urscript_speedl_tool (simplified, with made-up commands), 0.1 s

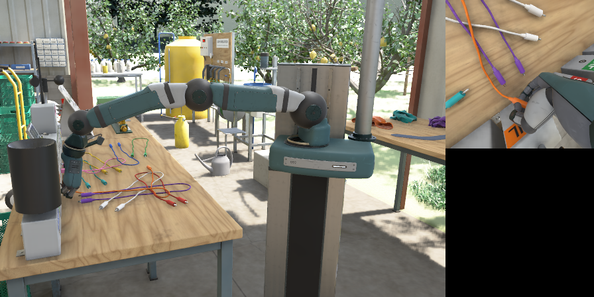R -500 447 1180, -60 65 47, 25 70 -67, 0, tips 20 36 106, 19 57 108, 6 45 62. Base. Camera 482, 0 25 97, 100 -1 0

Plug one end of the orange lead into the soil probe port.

speedl(in_tool([0.021, -0.002, -0.011, 0.00, 0.00, 0.00]), a=5)
rq_move(255)
set_thumb([-0.003, -0.010, 0.014])
set_index([-0.005, 0.011, 0.020])
set_middle([0.000, 0.000, 0.000])
set_base([0.000, 0.000, 0.00])
